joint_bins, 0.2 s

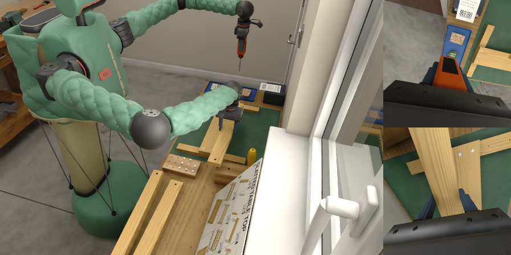R joints 97 27 -106 105 -87 76 -12, 722 13 113, 0 -1 -100, -100 2 0, 55. L joints 106 79 -97 110 95 -95 31, 666 542 271, 2 0 -100, 0 -100 0, 42. Torso joints 602. Base. Camera 904 -1049 1009, -24 73 -64, 95 32 0

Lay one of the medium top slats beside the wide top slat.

125 111 132 112 130 130 129 103 128 128 128 128 128 128 128 74 128 128 128 128
